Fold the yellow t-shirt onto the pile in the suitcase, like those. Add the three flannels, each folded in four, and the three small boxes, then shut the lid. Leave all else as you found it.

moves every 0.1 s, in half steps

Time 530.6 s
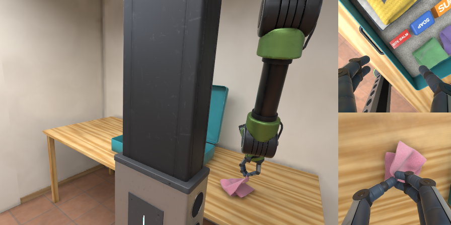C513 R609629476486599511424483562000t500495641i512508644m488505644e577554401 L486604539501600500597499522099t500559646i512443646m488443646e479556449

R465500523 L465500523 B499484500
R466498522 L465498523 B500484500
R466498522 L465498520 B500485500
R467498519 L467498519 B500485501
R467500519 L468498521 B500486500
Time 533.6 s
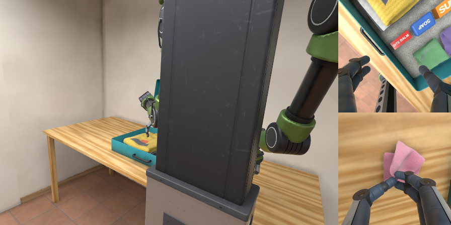C513 R608629477486598511424483562000t500495641i512508644m488505644e598550398 L485604540500600500597500522099t500559646i512443646m488443646e496552454

R497498499
L499498498
L499498498
hold
hold
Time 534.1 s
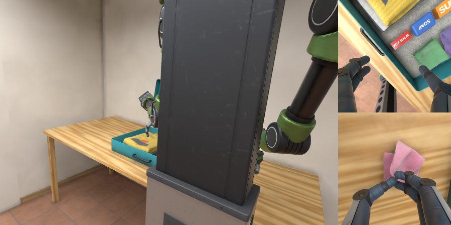C513 R608629477486598511424483562000t500495641i512508644m488505644e598550398 L485604540500600500597500522099t500559646i512443646m488443646e496552454

hold
hold
R496486500501494497500 L508496498t500499500
R490472503501486495500 L514496496499498498500t500500499i500501500m500501500
R483456507504476491500 L520494498498496497500t500496501i500504501m500504501
R478446510506468487500 L525494499497494495500t500497500i500503500m500503500
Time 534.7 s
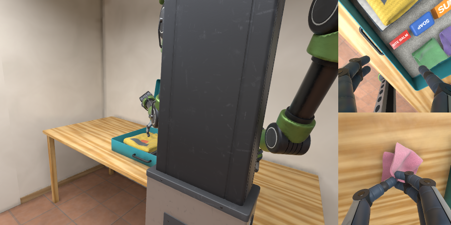C513 R606626478488599510420484558000t500495641i512508644m488505644e597551397 L487603540501600500597499523097t500558645i512444647m488444647e496552454

R477440511507464484500 L530492499497492495500t500495501i500504501m500504501
R475436512506462483500i500481491 L532492500497492495500t500498500i500502500m500501500
R473432513506460483500 L534492499497492495500t500496500i500504500m500503500
R473432513506460483500t500520488 L534492499494492494500t500499500i500501500m500501500
R470430513506460483500 L534492499494492494500t500496500i500503500m500503500
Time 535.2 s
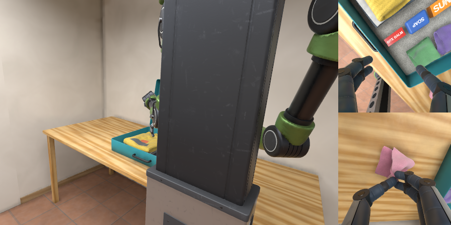C513 R602613481496599512407492535000t500496641i512508644m488505644e594552394 L493602540504600497596497528088t500553646i512448647m488448647e498552454

R470430513508462482500 L534492499496492493500t500498500i500502500
R467428515510464485500t500520488 L535492500496492493500t500495500i500504500m500504500
R465424516512468488500 L537492499496490493500t500498500m500502500
R462422515514474492500 L538490498493490492500t500497500m500502500
R461420516516476495500m500483491 L539490500493488492500t500491500i500507500m500507500
